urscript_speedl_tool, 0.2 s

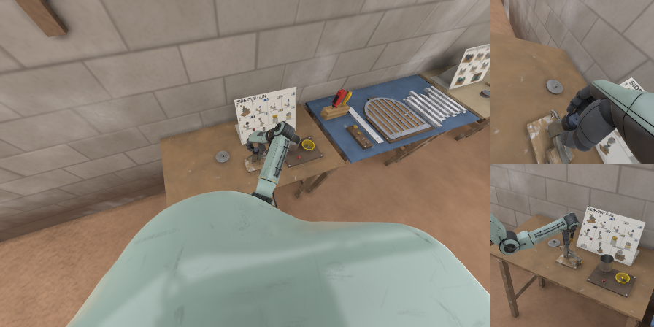R 60 779 529, 1 100 0, -80 1 60, 41, tips 19 26 149, 31 86 150, 8 86 150, -13 48 80. Base. Camera 942, 0 87 49, 100 0 0

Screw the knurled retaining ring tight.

speedl(in_tool([0.000, 0.001, -0.003, -0.01, 0.00, -1.62]), a=5)
rq_move(164)
set_thumb([0.000, 0.000, 0.000])
set_index([0.000, 0.000, 0.000])
set_middle([0.000, 0.000, 0.000])
set_ring([0.000, 0.000, 0.000])
set_base([0.000, 0.000, 0.00])
